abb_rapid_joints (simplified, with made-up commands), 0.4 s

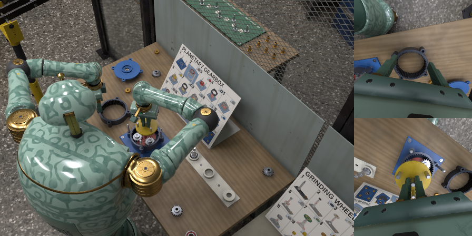R joints 95 21 -96 107 119 -102 106, 406 -42 159, -1 -1 -100, -21 98 -1, 11. L joints 93 49 -102 107 110 -92 34, 454 236 111, 0 1 -100, 79 61 1, 80. Torso joints 351. Base. Camera -438 -581 1511, 55 25 -80, 42 -91 0
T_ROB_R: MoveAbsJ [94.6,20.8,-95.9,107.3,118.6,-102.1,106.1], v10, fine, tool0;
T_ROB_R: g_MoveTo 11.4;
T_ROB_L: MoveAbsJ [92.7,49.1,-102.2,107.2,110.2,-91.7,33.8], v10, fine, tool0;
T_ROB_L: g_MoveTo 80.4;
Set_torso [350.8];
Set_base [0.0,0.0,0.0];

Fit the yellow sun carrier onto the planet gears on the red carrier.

T_ROB_R: MoveAbsJ [91.3,17.9,-96.7,103.1,114.6,-100.2,104.4], v80, fine, tool0;
T_ROB_R: g_MoveTo 0.3;
T_ROB_L: MoveAbsJ [92.7,49.2,-102.2,107.3,110.1,-91.7,33.9], v10, fine, tool0;
Set_base [0.0,-0.1,0.0];
